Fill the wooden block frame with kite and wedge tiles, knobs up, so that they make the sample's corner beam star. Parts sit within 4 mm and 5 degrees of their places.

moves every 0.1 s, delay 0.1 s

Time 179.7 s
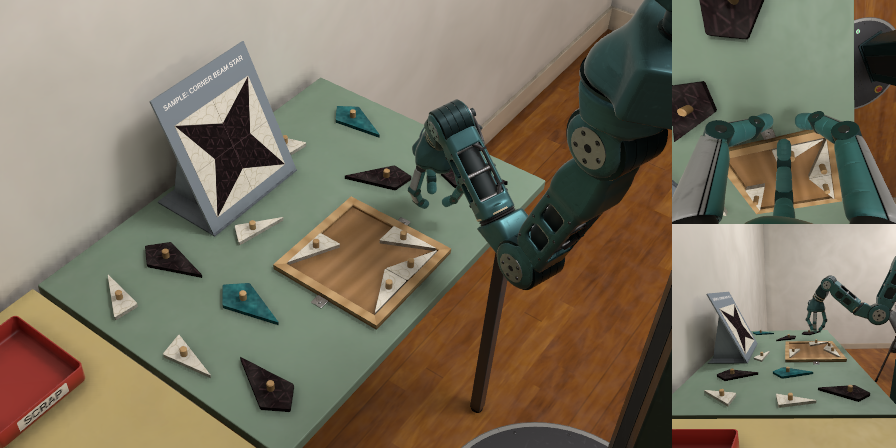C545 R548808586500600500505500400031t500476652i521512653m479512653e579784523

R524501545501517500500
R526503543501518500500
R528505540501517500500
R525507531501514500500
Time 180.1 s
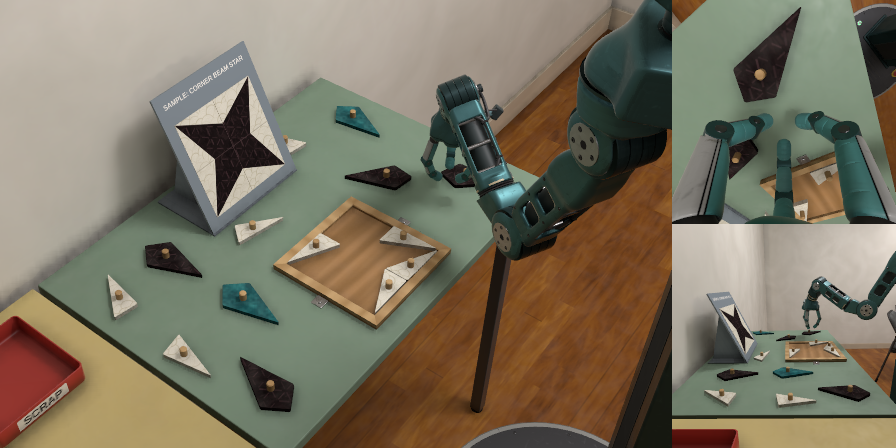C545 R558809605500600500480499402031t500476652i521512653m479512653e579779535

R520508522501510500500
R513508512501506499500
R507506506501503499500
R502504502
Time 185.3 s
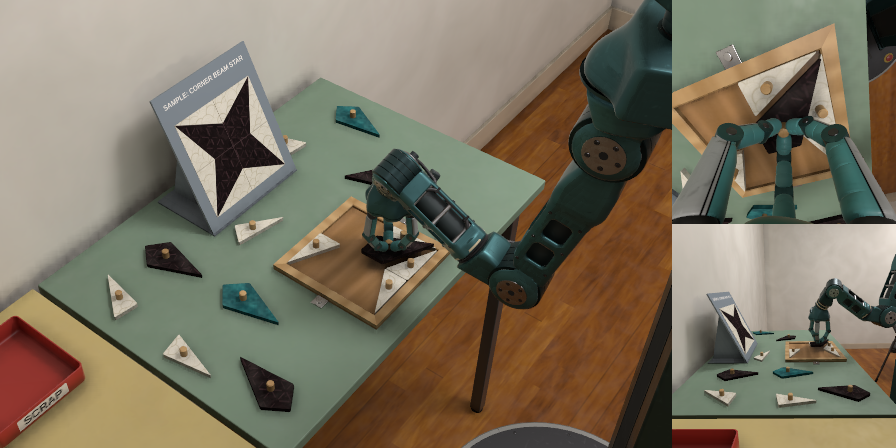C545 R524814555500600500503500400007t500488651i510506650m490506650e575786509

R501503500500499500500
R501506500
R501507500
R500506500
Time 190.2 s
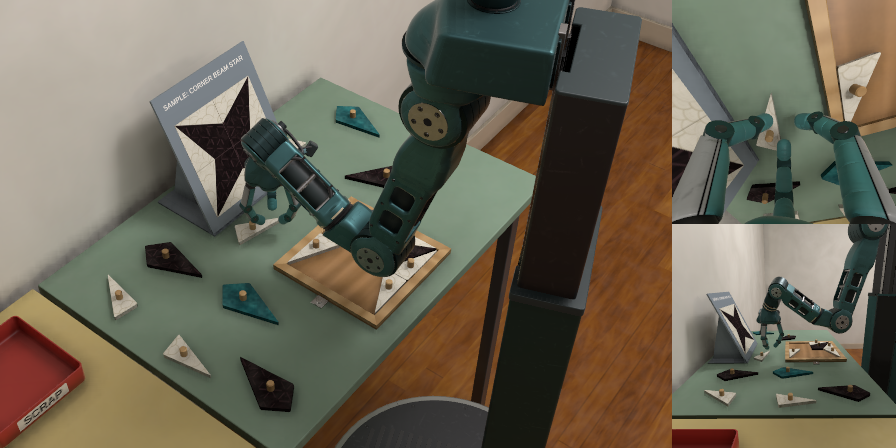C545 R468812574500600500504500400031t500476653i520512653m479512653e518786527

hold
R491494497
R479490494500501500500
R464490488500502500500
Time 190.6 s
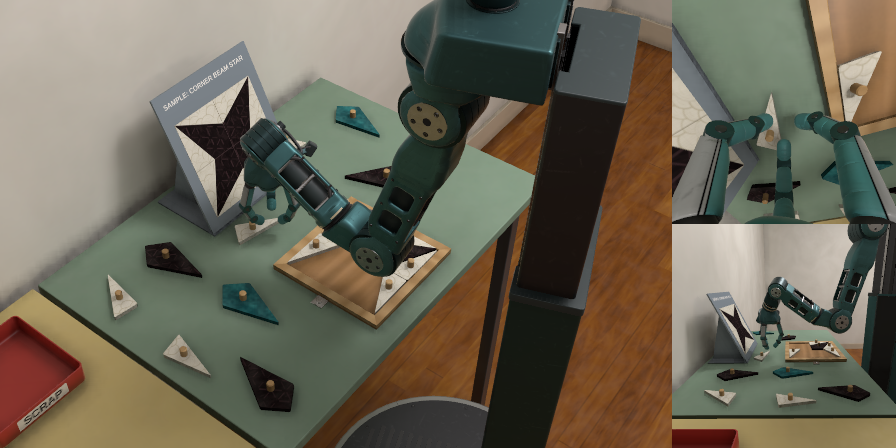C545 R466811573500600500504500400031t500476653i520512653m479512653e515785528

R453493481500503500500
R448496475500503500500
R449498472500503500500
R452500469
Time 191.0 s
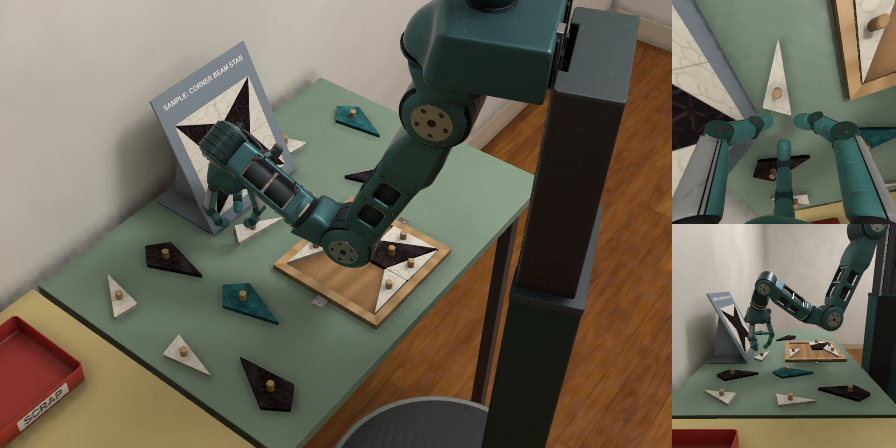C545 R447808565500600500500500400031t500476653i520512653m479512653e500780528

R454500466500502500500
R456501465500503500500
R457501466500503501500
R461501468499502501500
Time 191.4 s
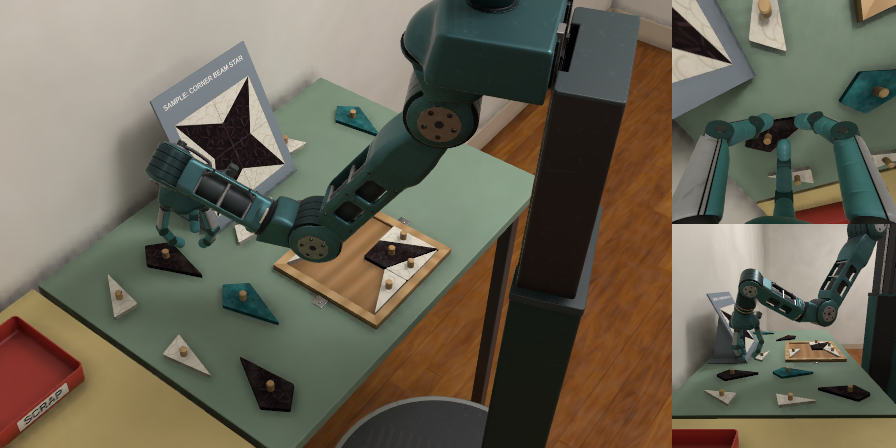C545 R428809551501600501496501400031t500476653i520512653m479512653e487772523

R464500470499502501500
R468501473500502501500
R471502476500502501500
R474503479
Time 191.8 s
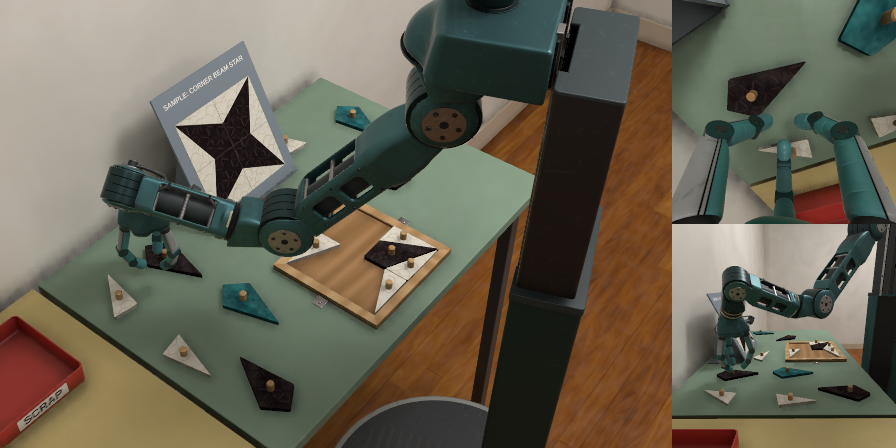C545 R415809540500600500493500400031t500476653i520512653m479512653e478765519

R476504482500501500500
R480505485500501500500
R482506487
R487506491500501501500
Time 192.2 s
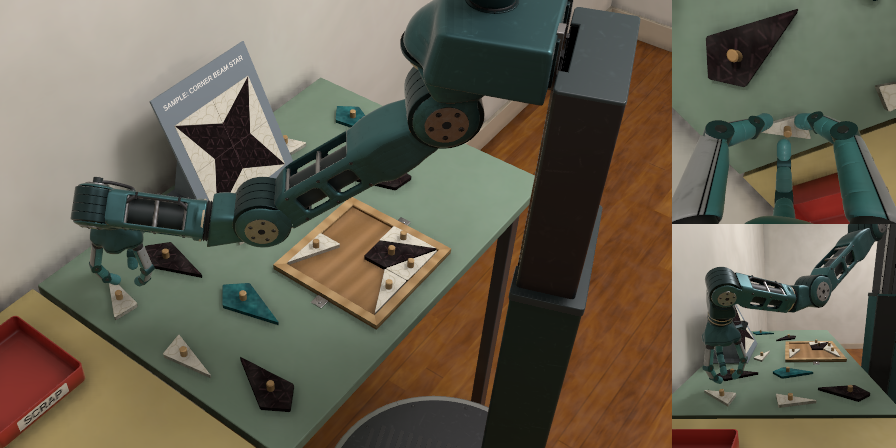C545 R404811532501600500491500400031t500476653i520512653m479512653e468753515

R491505494
R496504497
R498503499
R499502500
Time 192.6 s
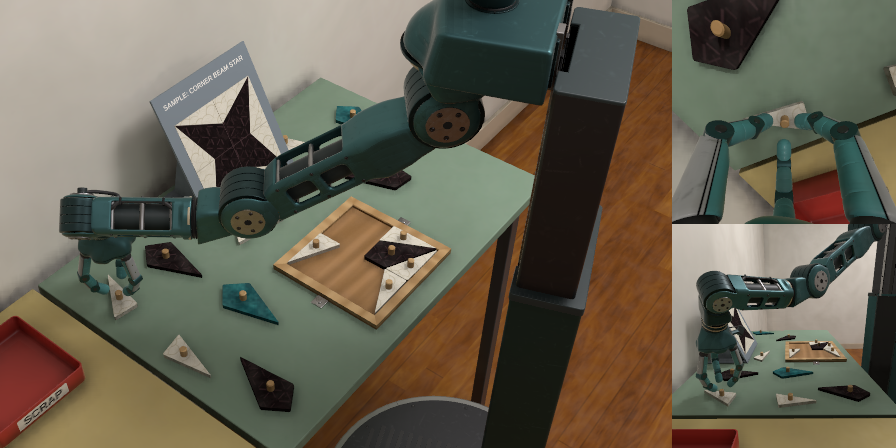C545 R401813529500600501491501400031t500476653i520512653m479512653e465750514

hold
hold
hold
R500508500499500499500t500506500i494497500m505497500
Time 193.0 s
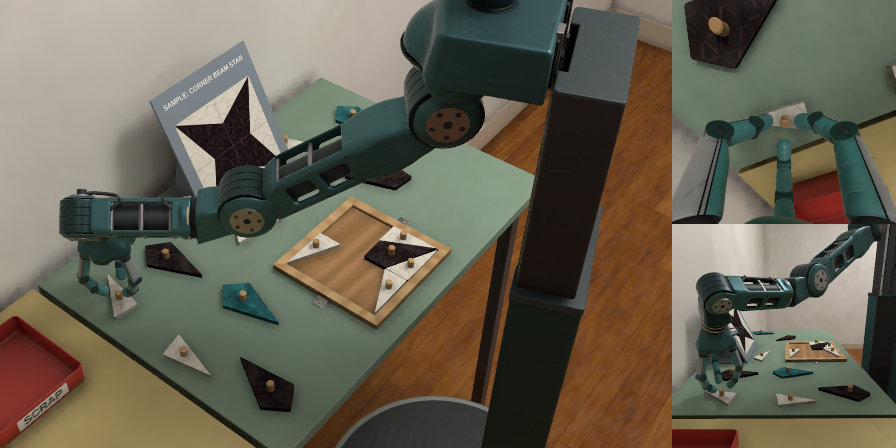C545 R401814529500600501491500400031t500476653i520512653m479512653e465749514

R499515500t500511500i490494500m510494500
R499514500t500504499i495497498m505497498
R499509500t500511495i485491492m515492492
Rt500504500i497498500m503498500
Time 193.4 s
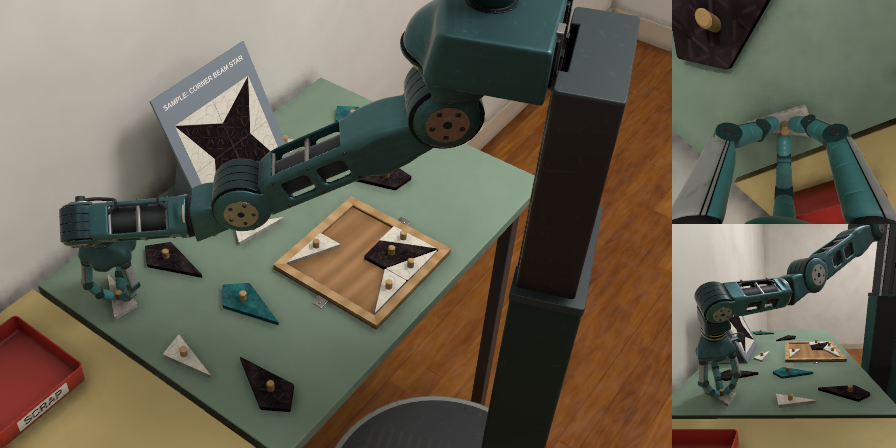C545 R400819529501600500491500400011t500485651i511506651m488507650e463746514

Rt500505498i494496497m506497498
Rt500512494i484491490m515491491
Rt500519488i476486481m524486482
Rt500517490i479488484m521488484
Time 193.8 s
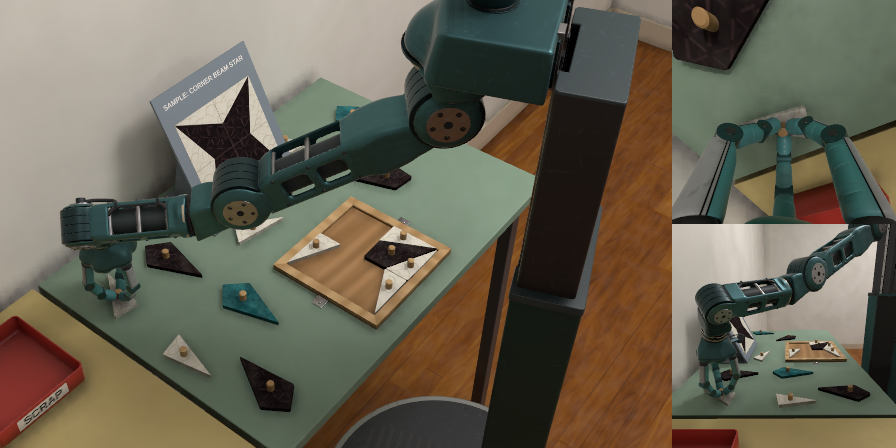C545 R401819529501600500491500400007t500487651i509505650m490506650e463745514

R500499500t500516491i480488486m520488486
R501493500
R500485500i479488485m521488485
R500478500t500517490
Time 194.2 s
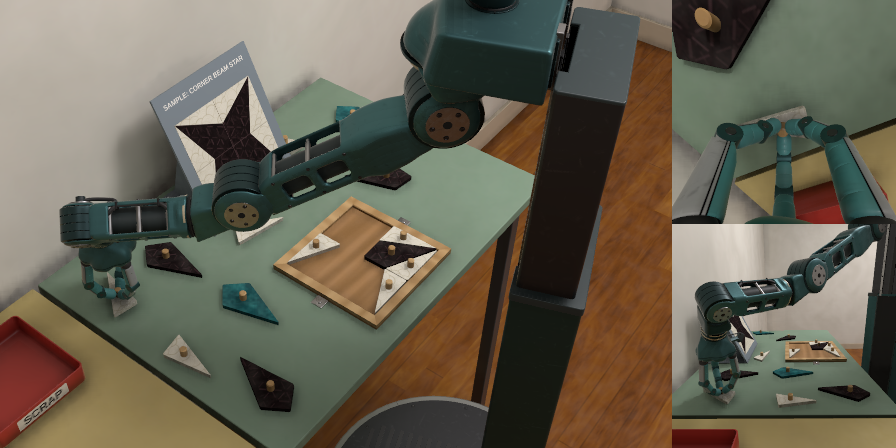C545 R401816529500600500491500400007t500487651i509505650m490506650e464747514

R500476500
R501484500
hold
hold
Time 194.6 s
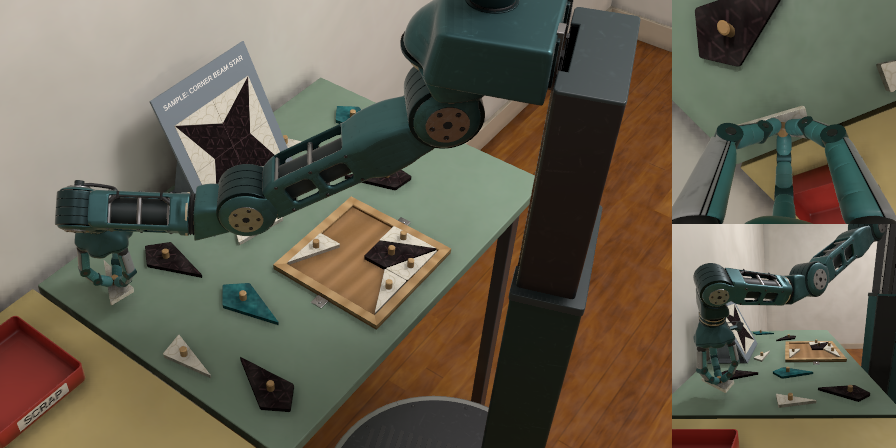C545 R401810529501600500491500400007t500487651i509505650m490506650e465749514

R500500500
R500499500
R502497501
R505494502
R510493505
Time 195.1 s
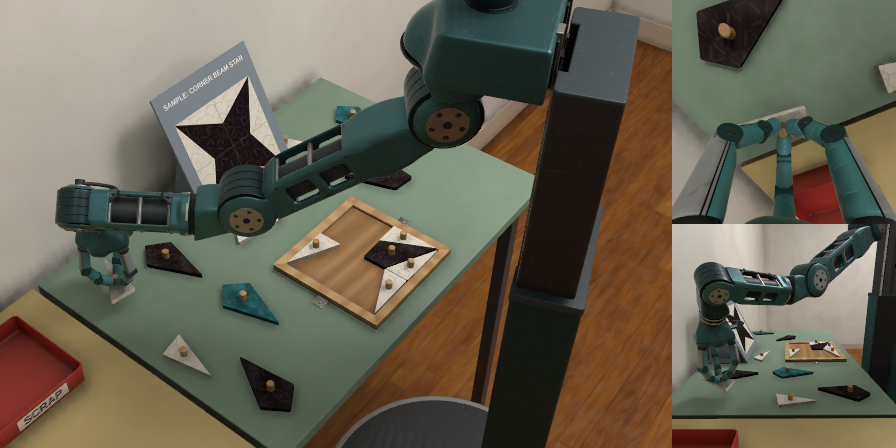C545 R401808530501600500491500400007t500487651i509505650m490506650e466750514

R515493507
R520495509500499500500
R522495510
R525496512500499500500
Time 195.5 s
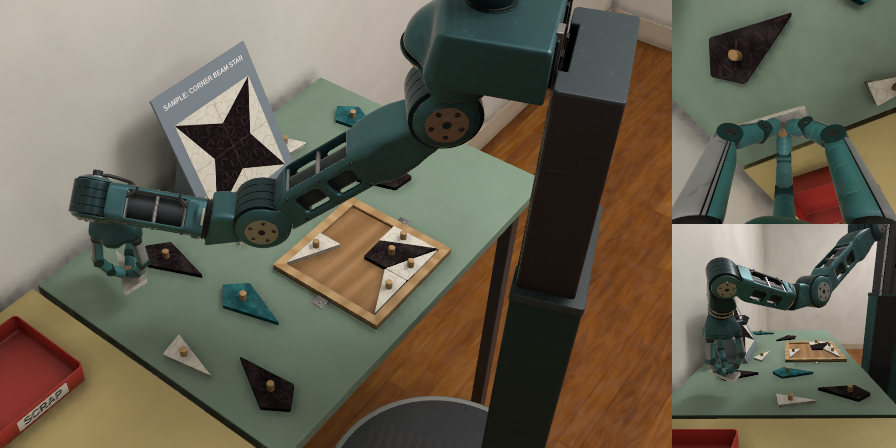C545 R409806533500600500492500400007t500487651i509505650m490506650e472759516

R527497513500499500500
R530498516
R532499518500499499500
R535500520500498499500
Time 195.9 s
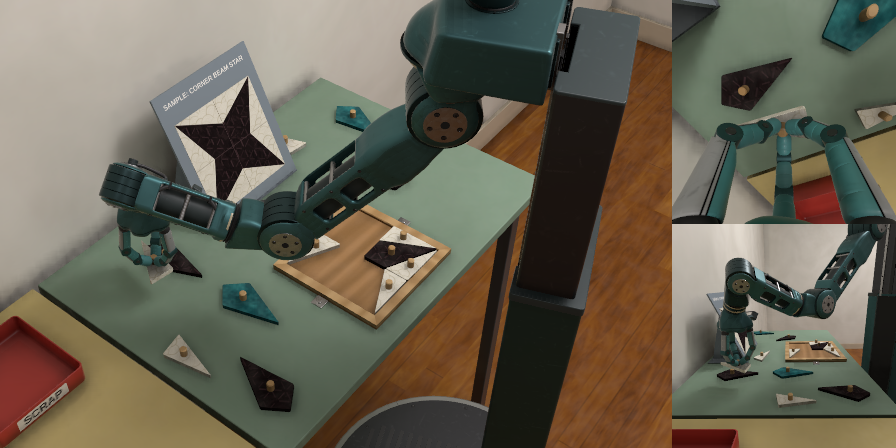C545 R421805539500600500493500400007t500487651i509505650m490506650e482769519

R538500522
R541500524500498500500
R543500526500498500500
R546500528500498499500
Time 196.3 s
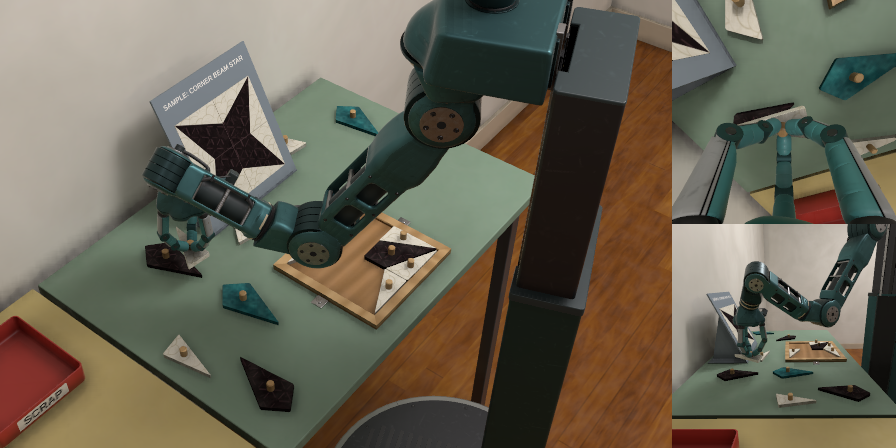C545 R437805549499600499496499400007t500487651i509505650m490506650e495777523

R548500529501498499500
R550500529501498499500
R550500528500498500500
R551500527500498500500
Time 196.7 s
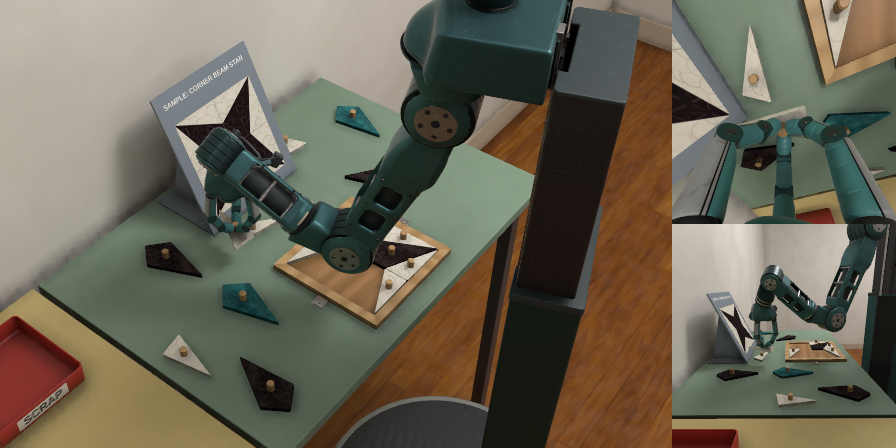C545 R457805561500600500499500400007t500487651i509505650m490506650e509784526

R551500525500498499500
R552500523501498499500
R553500521501498500500
R555500517501498500500
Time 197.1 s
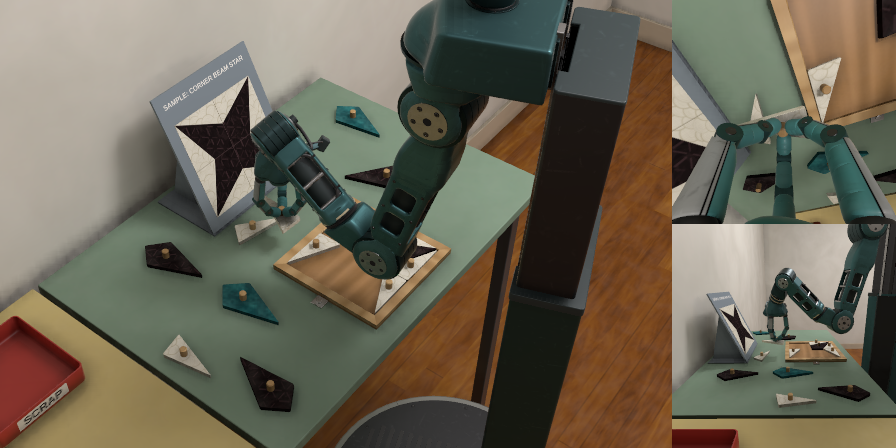C545 R479805571499600500502500400007t500487651i509505650m490506650e523787525

R556499514500498499500
R554500510500498499500
R552502507
R549505503501498499500
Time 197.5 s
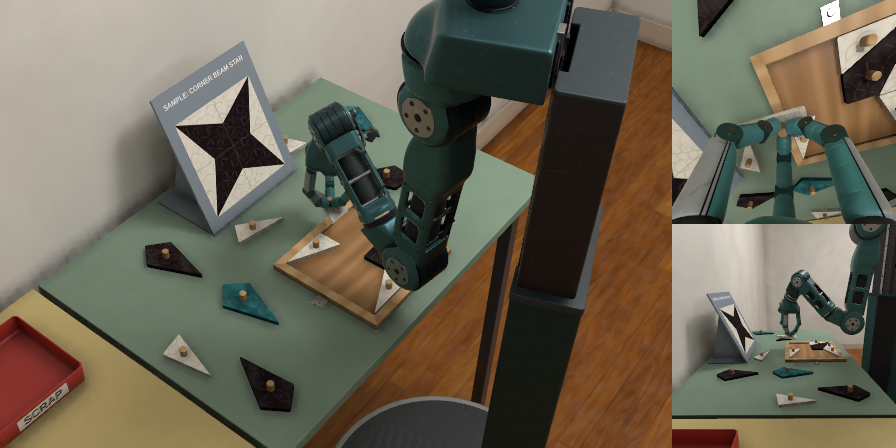C545 R501805576500600500504500400007t500487651i509505650m490506650e535789519

R545507500
R534509499500499500500
R523511498500499500500
R511514499i479489486
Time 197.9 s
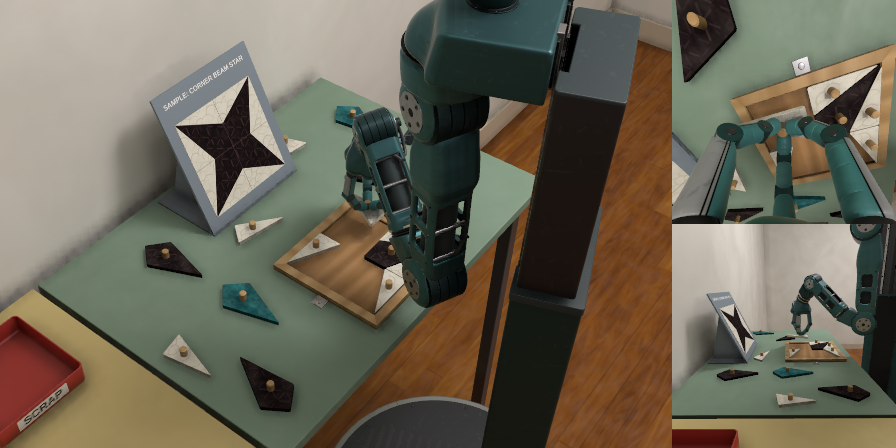C545 R516808576499600500506500400007t500487651i509505650m490506650e540789510

R504515500
R500512500
R500507500
hold
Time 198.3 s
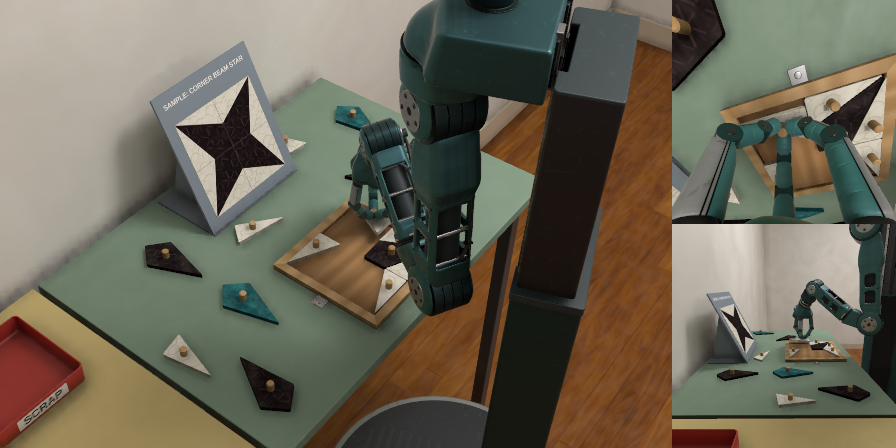C545 R517813576500600500507500400007t500487651i509505650m490506650e542788506

R500501500
hold
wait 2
R500501501
R500503501
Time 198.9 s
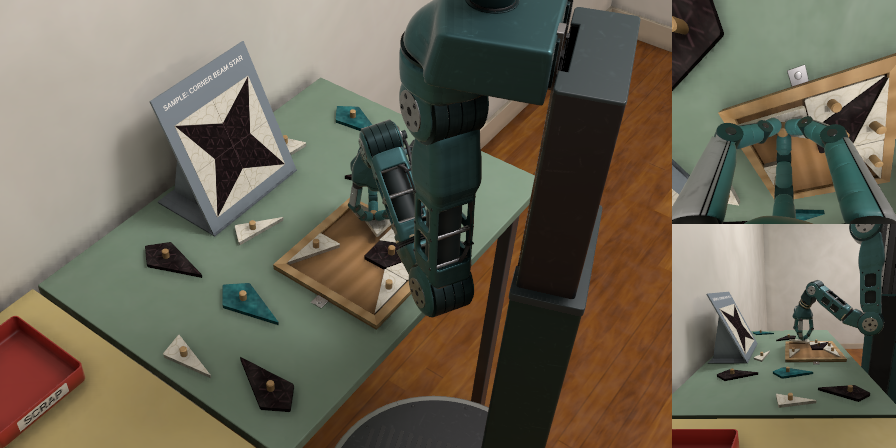C545 R517814576500600500507500400007t500487651i509505650m490506650e542788506

R500505501
R500506500
R500507500
R500507500t500516491i480489486
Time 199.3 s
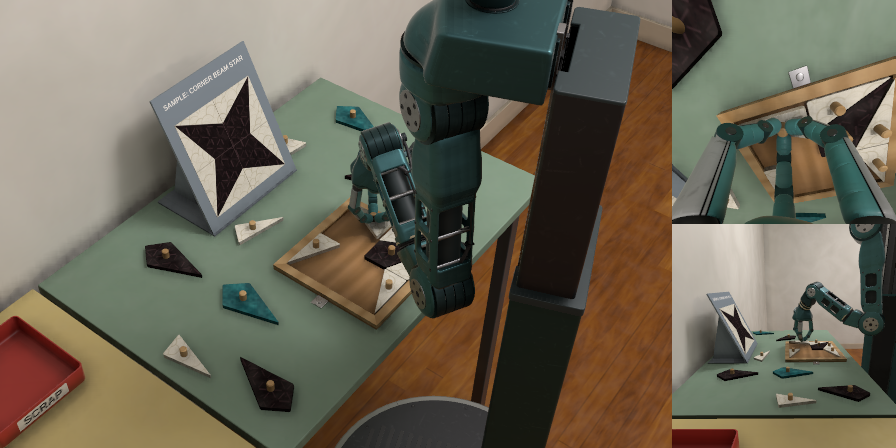C545 R517816576500600500507500400007t500487651i509505650m490506650e542788505

R501505500
R503504501
hold
hold
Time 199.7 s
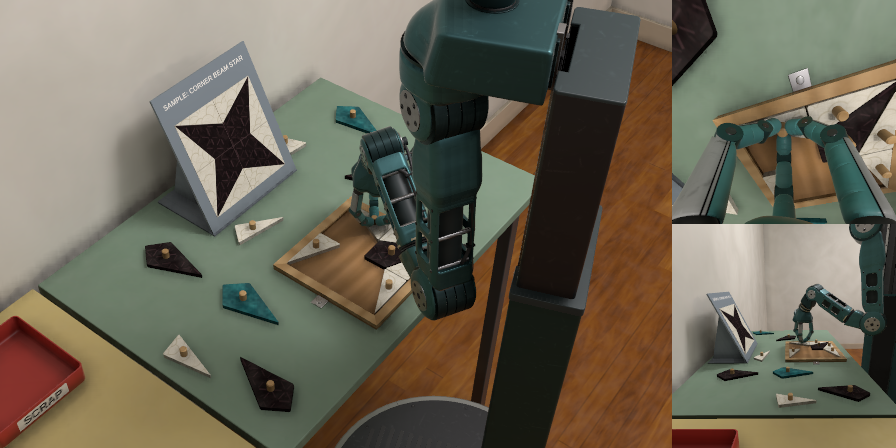C545 R518818576500600500507500400007t500487651i509505650m490506650e543788504

hold
Rt500508496i489494494m511493493
Rt500499500i499500500m501500500
Ri501500500m499500500
Rt500499500i501501500m499501500
Rt500498500i502501500m499501500
Rt500498500i502501500m498501500
Rt500492500i508505500m493504500
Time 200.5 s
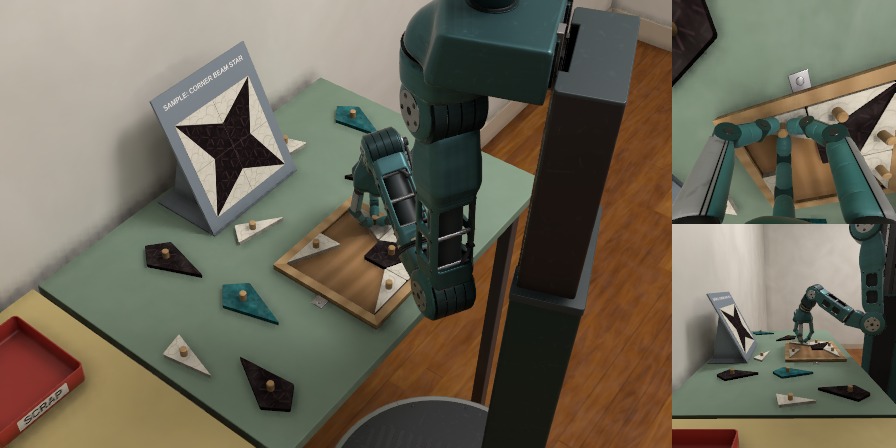C545 R518818576500600500507500400012t500484651i511506651m487507651e543788504

Rt500490501i508505501m493504501
Rt500490501
Rt500492501i504502501
R500494500t500494501i503502501
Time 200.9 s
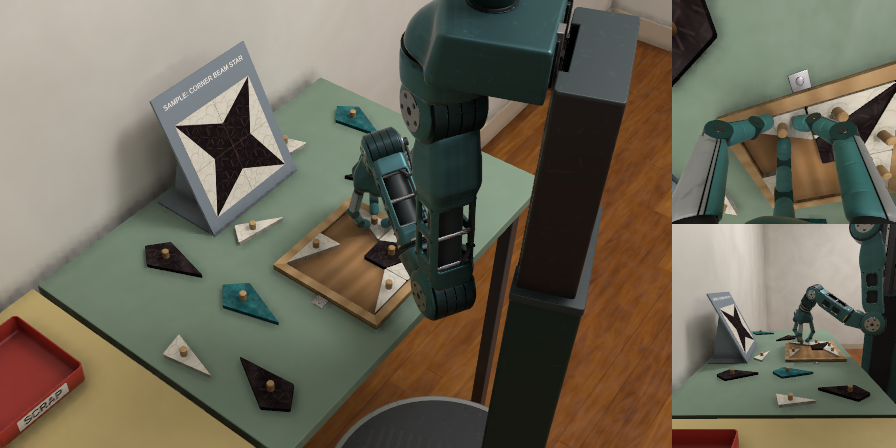C545 R518818576500600500507500400028t500476651i518510651m481511652e543788504

R500483500t500498500i501501500
R497478504t500505499i495497498m505497498
R493481512t500512497i488493495m511494495
R489487524498500501500t500503501i502501501m498501501
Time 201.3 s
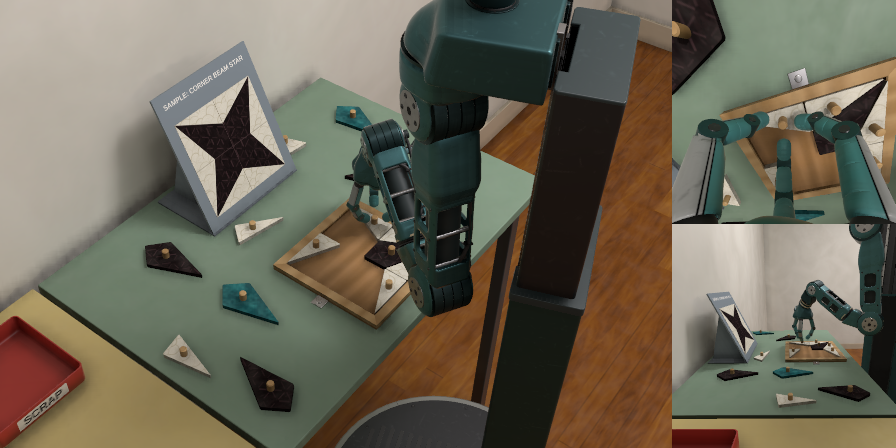C545 R517811577500600500507500400028t500474652i517510651m483510651e540789510

R485491537497500502500t500501500i500500501m500500501
R484494547497500502500t500497502i508504503m493504503
R487497551498500501500
R490499550498500501500
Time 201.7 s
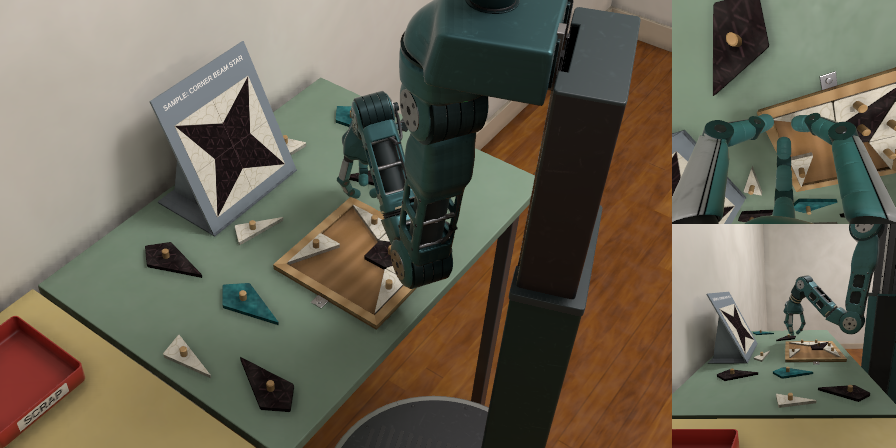C545 R511808593498600497507497400027t500477652i518510652m482510652e532788530

R491499547498500502500
R491500544499500502500
R491500542499500502500
R490500540499500502500
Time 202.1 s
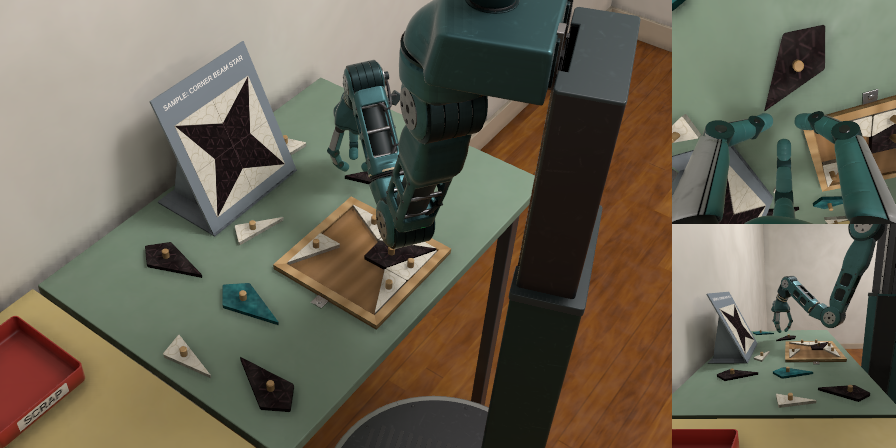C545 R507808612496600493507493400031t500476653i521512652m480512652e528783546

R488500538499500502500
R485501535499500501500
R482500533499500501500
R479500529499500501500
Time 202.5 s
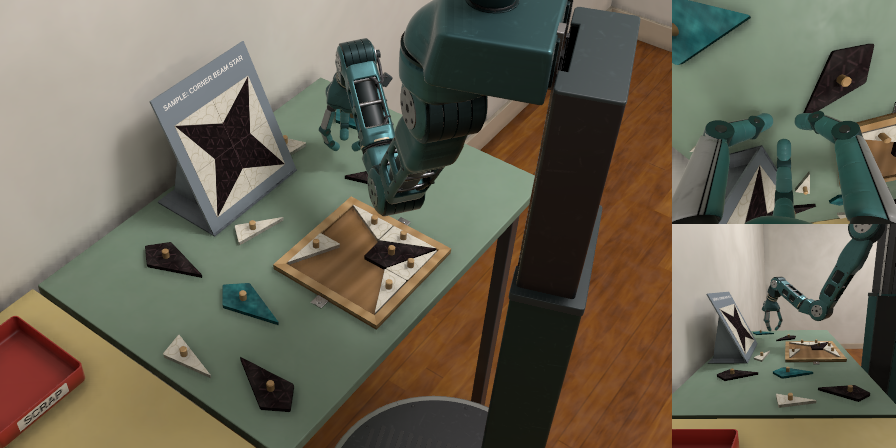C545 R502808627494599490507491401031t500476653i521512652m480512652e524776560

R475501526499500502500
R471502522
R467502519500500502500
R464504514499500501500
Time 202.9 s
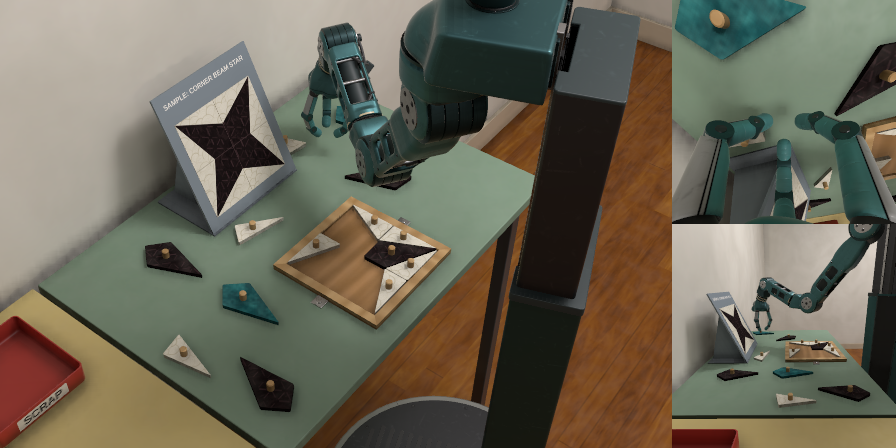C545 R491809637492599488507489401031t500476653i521512652m480512652e517768568

R461505510499500501500
R464506506499500501500
R471506504
R481506502500500501500
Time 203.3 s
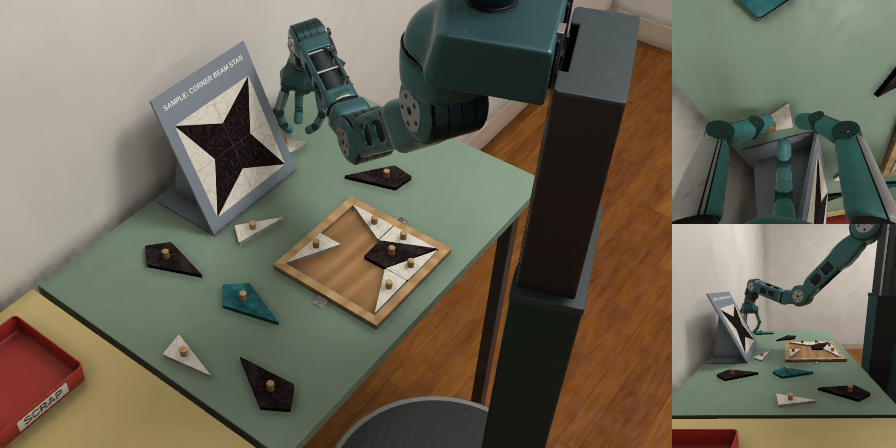C545 R476811641491599486508486401031t500476653i521512652m480512652e510761573

R489505500
R495503500
R498502500
hold
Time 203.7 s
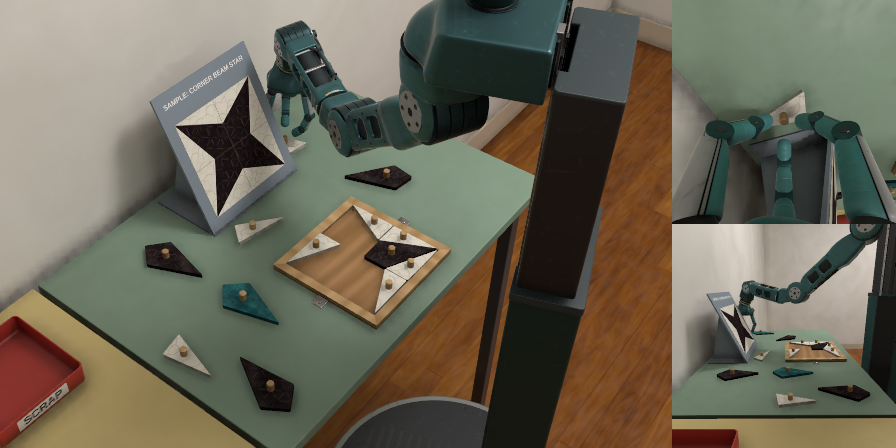C545 R471813642490599486508487401031t500476653i521512652m480512652e508760574

hold
hold
R499509499t500506500i496497500m504498500
R498516498t500512500i491495500m509495500
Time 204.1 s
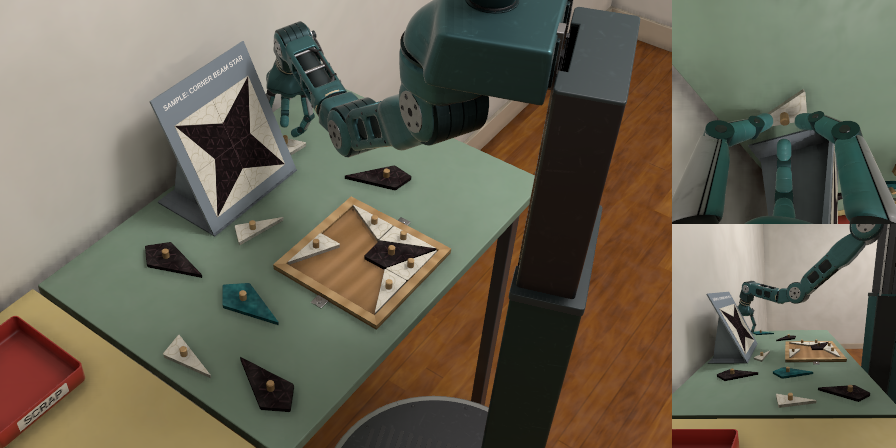C545 R471814642490599486508487401029t500477653i520512652m480511652e508760573

R498516498i490494500m509495500
R499509500t500506498i492495497m508496497
R500504500t500502500i499499500m501499500
Rt500502500i497498499m503498499
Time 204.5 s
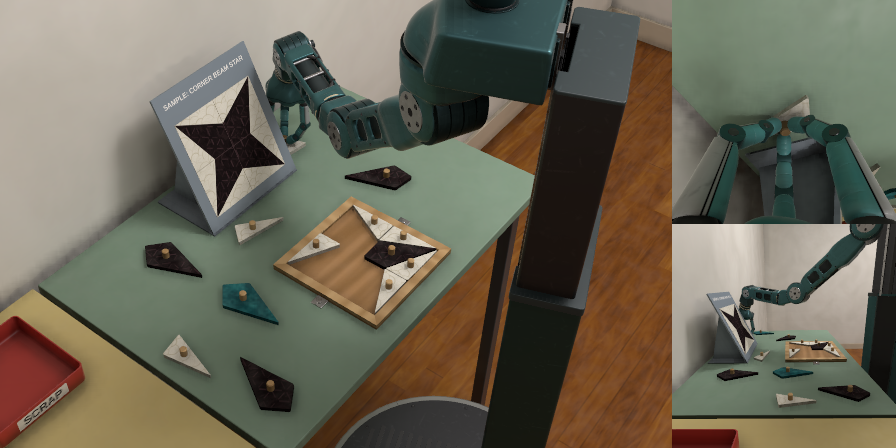C545 R471819641490599486508487401011t500488652i512507652m488507652e508760573

Rt500507498i491495496m508495496
Rt500511494i484491491m516491491
Rt500511494
R500500500t500509495i487493492m513493492
